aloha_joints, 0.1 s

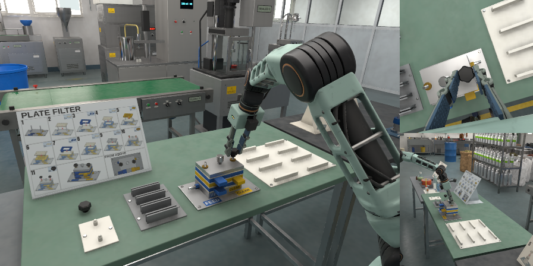R joints -31 33 -57 93 39 52 152, 613 -101 143, 33 -5 -94, -16 -99 0, 35. Torso joints 301. Base. Camera -54 510 577, 76 -52 -39, -56 -83 2
[-0.533, 0.582, -0.999, 1.631, 0.686, 0.911, 2.647, 0.25, 0.301, 0.000, 0.000, 0.000]

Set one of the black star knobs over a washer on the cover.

[-0.529, 0.587, -0.991, 1.641, 0.694, 0.897, 2.639, 0.00, 0.301, 0.000, 0.000, 0.000]
